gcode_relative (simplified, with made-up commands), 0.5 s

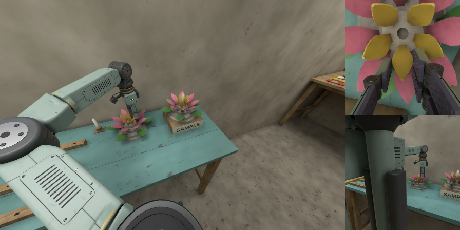R 771 68 929, 2 -2 -100, 92 38 1, 28. Base. Camera 238 -20 1348, 74 -18 -65, -24 -97 0

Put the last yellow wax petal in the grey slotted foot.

G91 G1 X0.1 Y0.1 Z20.0 A0.0 B0.0 C0.0 S30.6
